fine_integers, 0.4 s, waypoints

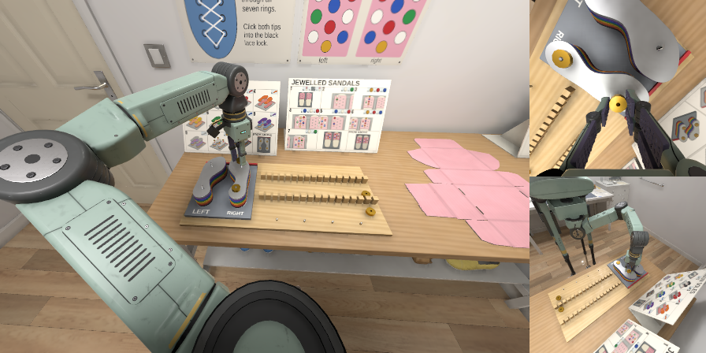R 706 112 114, 0 0 -100, 79 61 0, 25. Base. Head 3 45. Camera 237 4 497, 71 4 -71, 5 -100 0
70624,11233,11381,13858,28159,-12,2511,0,0,0,508,7850

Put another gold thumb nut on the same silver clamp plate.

70639,11082,10821,13124,28510,-10,45,-11,20,2,503,7850
